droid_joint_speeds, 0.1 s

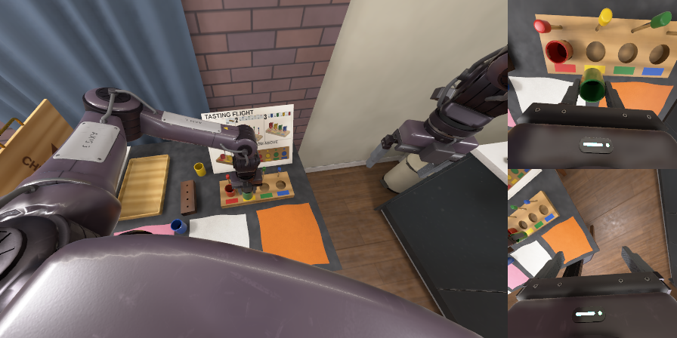R joints -28 135 37 115 -71 34 146, 438 -266 406, 0 0 -100, 0 -100 0, 110. L joints 83 33 -111 103 -67 -11 0, 416 120 120, 0 0 -100, 36 -93 0, 45. Torso joints 853. Base. Camera 125 17 752, 53 14 -84, 25 -97 0

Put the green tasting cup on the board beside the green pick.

[0.00, 0.00, 0.00, 0.00, 0.00, -0.01, 0.01, 0.00, -0.04, -0.40, 0.08, -0.53, -0.03, 0.17, -0.08, 0.64, 0.003, 0.000, 0.000, 0.00]
